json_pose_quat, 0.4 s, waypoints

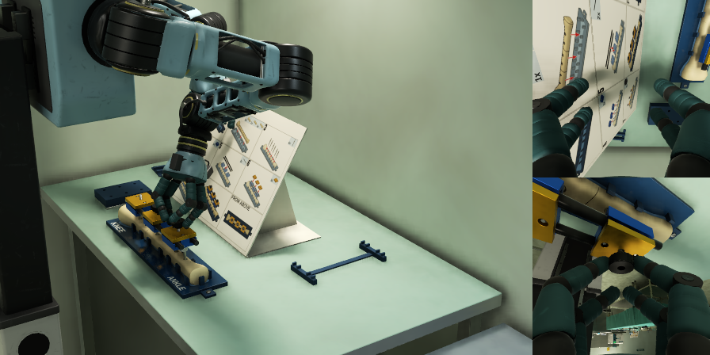R 211 -33 124, -44 -26 -86, 50 -87 1, 20, tips 18 -18 131, 19 18 131, -19 9 128, -19 -9 128. L 423 198 220, 1 0 -100, -100 1 -1, 67, tips 19 42 131, 19 -42 131, -19 -42 131, -19 42 131. Base. Camera -403 -1366 795, 49 79 -37, 85 -53 0
{"right": {"position": [0.211, -0.033, 0.124], "rotation": [0.072, 0.932, 0.246, -0.255], "gripper": 0.020, "thumb": [0.018, -0.018, 0.131], "index": [0.019, 0.018, 0.131], "middle": [-0.019, 0.009, 0.128], "ring": [-0.019, -0.009, 0.128]}, "left": {"position": [0.423, 0.198, 0.220], "rotation": [0.003, -0.702, 0.712, -0.002], "gripper": 0.067, "thumb": [0.019, 0.042, 0.131], "index": [0.019, -0.042, 0.131], "middle": [-0.019, -0.042, 0.131], "ring": [-0.019, 0.042, 0.131]}, "base": [0.000, 0.000, 0.000]}

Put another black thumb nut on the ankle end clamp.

{"right": {"position": [0.212, -0.033, 0.121], "rotation": [0.072, 0.933, 0.246, -0.253], "gripper": 0.005, "thumb": [0.018, -0.012, 0.129], "index": [0.019, 0.008, 0.127], "middle": [-0.019, 0.009, 0.127]}, "left": {"gripper": 0.068, "index": [0.019, -0.043, 0.131], "middle": [-0.019, -0.043, 0.131], "ring": [-0.019, 0.043, 0.131]}, "base": [0.001, 0.000, 0.000]}
